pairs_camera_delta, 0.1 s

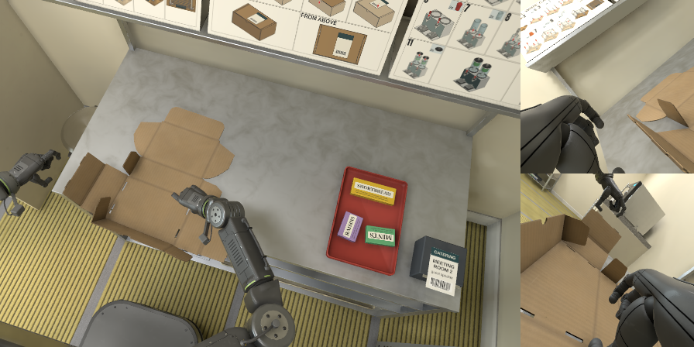R -210 93 1087, -24 22 94, -80 -59 -7, 30, tips 13 10 95, 13 69 95, 6 37 62, -9 34 55, -18 33 50. L -568 -13 1044, 29 4 96, -41 91 9, 35, tips 12 -7 93, 12 -72 95, 6 -37 63, -8 -34 56, -18 -33 50. Base. Camera 1829, 2 -39 -92

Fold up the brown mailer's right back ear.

R: position x=+64 y=-19 z=+9 rotation rx=+5.8 ry=-5.6 rz=+9.0 grip=-11 thumb thumb_x=+0 thumb_y=+4 thumb_z=-1 index index_x=+0 index_y=-4 index_z=-2 middle middle_x=+0 middle_y=+0 middle_z=-2 ring ring_x=+0 ring_y=+0 ring_z=-1 little little_x=+0 little_y=+0 little_z=+0 | L: position x=+6 y=-8 z=-15 rotation rx=-2.9 ry=-3.8 rz=+11.6 grip=-1 thumb thumb_x=+0 thumb_y=+0 thumb_z=+0 middle middle_x=+0 middle_y=+0 middle_z=+0 little little_x=+0 little_y=+0 little_z=+0 | base forward=+0 left=+0 turn_left=+0.0
